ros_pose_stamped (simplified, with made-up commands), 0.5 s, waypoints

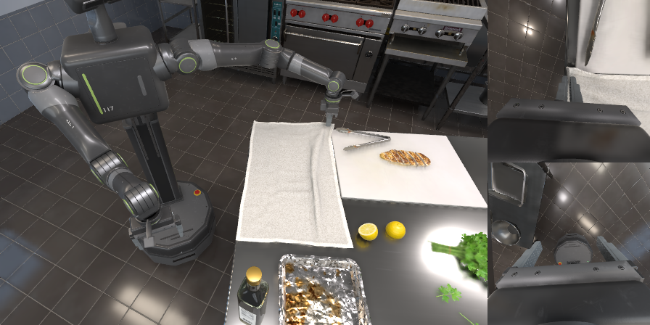R 600 8 71, 0 0 -100, 0 -100 0, 110. L 274 807 37, 4 6 -100, 87 -49 0, 4. Camera 1060 115 834, -64 23 -73, 35 94 -1
right_pose: {position: {x: 0.6003, y: 0.0079, z: 0.0709}, orientation: {x: 1.000, y: 0.000, z: 0.000, w: 0.001}}
right_gripper: {position: 0.1100}
left_pose: {position: {x: 0.2741, y: 0.8070, z: 0.0369}, orientation: {x: -0.862, y: -0.505, z: -0.031, w: 0.018}}
left_gripper: {position: 0.0039}

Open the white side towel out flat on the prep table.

right_pose: {position: {x: 0.6006, y: 0.0079, z: 0.0706}, orientation: {x: 1.000, y: 0.000, z: -0.001, w: 0.001}}
left_pose: {position: {x: 0.2683, y: 0.8129, z: 0.0358}, orientation: {x: -0.848, y: -0.528, z: -0.033, w: 0.022}}
left_gripper: {position: 0.0000}
